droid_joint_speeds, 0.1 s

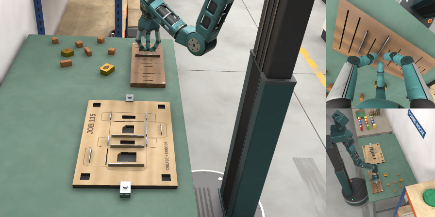R joints 43 8 106 -28 -85 -138, 325 -299 71, 0 0 -100, 0 100 0, 17, tips 0 -17 153, 15 9 152, -15 9 152. Torso joints 806. Base. Camera 375 1215 853, -7 -80 -59, -100 4 6

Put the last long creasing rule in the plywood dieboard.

[0.04, -0.05, -0.17, 0.01, 0.21, 0.07, 0.88, 0.000, 0.000, 0.000, 0.000, 0.000, 0.000, 0.000, 0.000, 0.000, 0.000, 0.000, 0.000, 0.00]
